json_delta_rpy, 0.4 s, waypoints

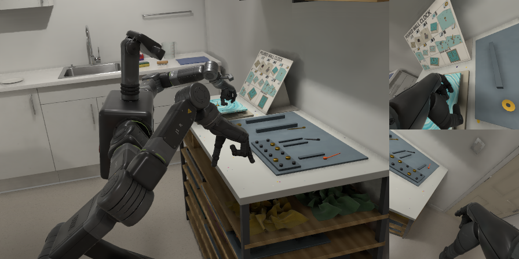R 339 -338 186, 0 0 -100, 100 0 0, 65, tips 15 -9 124, 15 99 126, 7 44 74, -10 40 66, -21 39 60. L 467 503 83, 0 0 -100, -74 -67 -1, 17, tips 17 -24 106, 17 -70 108, 6 -43 75, -10 -40 66, -21 -39 60. Base. Camera 181 -1267 645, 5 93 -36, 99 -9 -7

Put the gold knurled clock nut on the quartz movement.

{"right": {"position": {"x": 0.6, "y": -0.7, "z": -0.4}, "grip": 0.67, "thumb": {"thumb_x": -0.1, "thumb_y": -0.1, "thumb_z": 0.2}, "index": {"index_x": 0.0, "index_y": 4.0, "index_z": -0.9}, "middle": {"middle_x": 0.0, "middle_y": 0.1, "middle_z": -0.6}, "ring": {"ring_x": 0.0, "ring_y": 0.0, "ring_z": -0.6}, "little": {"little_x": 0.2, "little_y": 0.1, "little_z": 0.0}}, "left": {"position": {"x": 22.5, "y": -86.0, "z": -19.0}, "rotation": {"roll": -0.3, "pitch": 0.1, "yaw": 15.1}, "thumb": {"thumb_x": -0.4, "thumb_y": 0.8, "thumb_z": 0.2}, "index": {"index_x": 0.0, "index_y": -0.1, "index_z": 0.1}, "middle": {"middle_x": 0.0, "middle_y": -0.2, "middle_z": 0.1}, "ring": {"ring_x": -0.1, "ring_y": -0.1, "ring_z": 0.2}, "little": {"little_x": -0.2, "little_y": 0.3, "little_z": 0.3}}, "base": {"forward": 0.0, "left": -0.1, "turn_left": 0.0}}
